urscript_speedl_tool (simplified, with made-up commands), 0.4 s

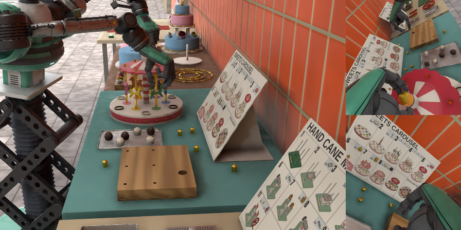R -39 383 1247, 0 100 0, 100 0 -1, 21, tips 13 20 124, 21 55 126, 7 57 125, -10 40 66, -22 39 59. L -113 348 1587, -2 100 1, -51 -2 86, 31, tips 16 -24 124, 24 -70 125, 6 -70 125, -10 -41 66, -21 -39 59. Base. Camera 573, 0 37 93, 100 1 0

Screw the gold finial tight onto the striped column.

right: speedl(in_tool([0.000, 0.000, 0.000, 0.00, 0.00, 0.00]), a=5)
right: rq_move(199)
right: set_thumb([0.000, 0.000, 0.000])
right: set_index([0.000, 0.000, 0.000])
right: set_middle([0.000, 0.000, 0.000])
right: set_ring([0.000, 0.000, 0.000])
right: set_little([0.000, 0.000, 0.000])
left: speedl(in_tool([0.000, 0.005, 0.002, 0.02, 0.01, -1.77]), a=5)
left: rq_move(173)
left: set_thumb([0.000, 0.000, 0.000])
left: set_index([0.000, 0.000, 0.000])
left: set_middle([0.000, 0.000, 0.000])
left: set_ring([0.000, 0.000, 0.000])
left: set_little([0.000, 0.000, 0.000])
set_base([0.000, 0.000, 0.000])
